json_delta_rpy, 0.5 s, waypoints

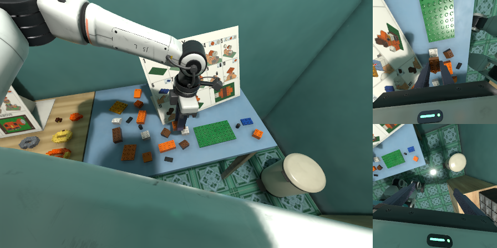R 373 -384 358, 0 0 -100, 0 -100 0, 128. L 412 101 77, -7 15 -99, -91 -41 0, 30. Head 12 57. Camera 139 15 513, 53 11 -84, 21 -98 0

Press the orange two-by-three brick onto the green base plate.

{"right": {"position": {"x": -0.1, "y": 0.0, "z": -0.1}, "rotation": {"roll": 0.1, "pitch": 0.0, "yaw": 0.0}}, "left": {"position": {"x": 5.3, "y": -91.0, "z": -30.6}, "rotation": {"roll": -0.4, "pitch": -0.5, "yaw": 1.9}, "grip": 0.00}}
